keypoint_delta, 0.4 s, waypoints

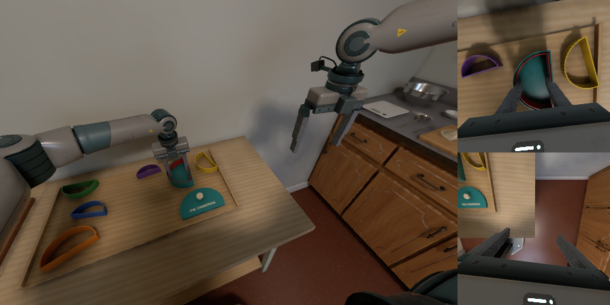R 258 315 397, 0 100 0, 97 0 23, 128. L -221 560 512, 0 100 4, 93 -1 36, 62. Base. Camera 597, 0 66 75, 100 0 0

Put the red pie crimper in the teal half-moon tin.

R500500500500500500500500500 L500502500504500502496500498 B500500500
